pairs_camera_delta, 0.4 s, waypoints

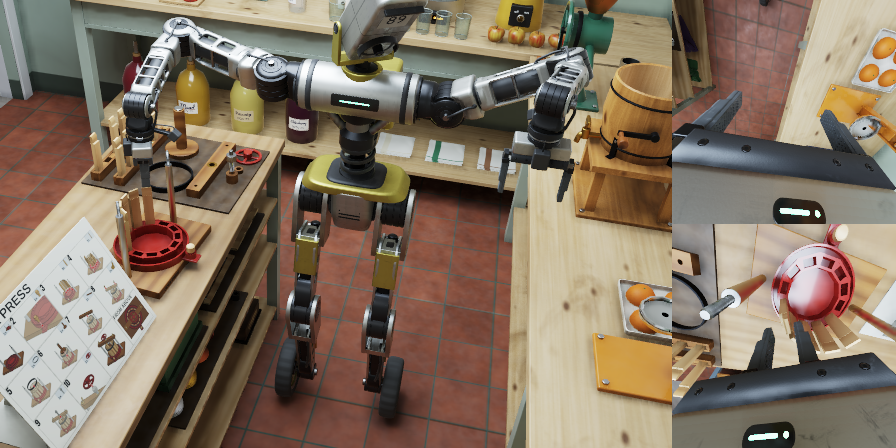R -488 -117 1905, -6 80 59, 21 59 -78, 28. L 405 -70 1544, -5 80 60, 98 17 -14, 110. Base. Camera 1273, 5 -80 -60

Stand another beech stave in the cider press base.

R: position x=-13 y=-42 z=+3 rotation rx=-0.9 ry=+7.0 rz=+8.4 | L: position x=+0 y=+0 z=+0 | base forward=+0 left=+0 turn_left=+0.0
